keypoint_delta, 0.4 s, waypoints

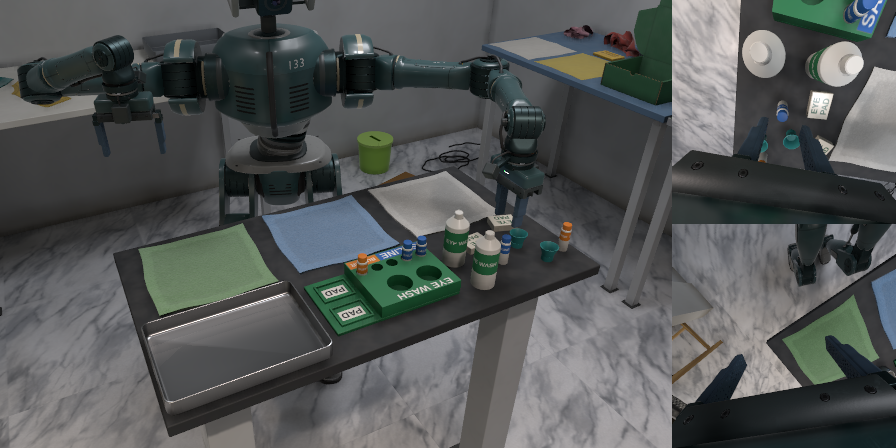R -445 549 1172, 1 100 1, 100 -1 8, 110. L 356 651 1050, 0 100 1, -43 -1 90, 44. Base. Camera 1575, 0 54 84, 100 1 0

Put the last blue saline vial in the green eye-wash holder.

R500500500 L506520502500500498500499498 B500500500
